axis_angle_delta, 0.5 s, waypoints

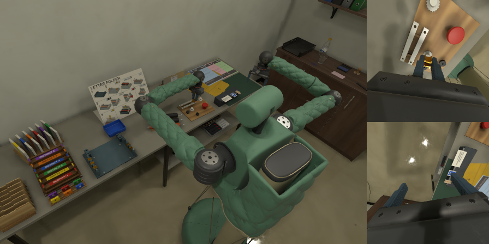R 489 -550 1109, 0 0 -100, 83 56 0, 110. L 733 -204 911, 0 0 -100, -95 -32 0, 18. Base. Camera -277 705 2052, 53 -44 -72, -55 -83 9

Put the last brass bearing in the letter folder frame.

right position: 0.0 0.0 0.0
left position: -2.5 19.7 1.7; rotation: 0.00 0.02 1.00 25.0; gripper: 0.0
base: 0.0 0.0 0.0
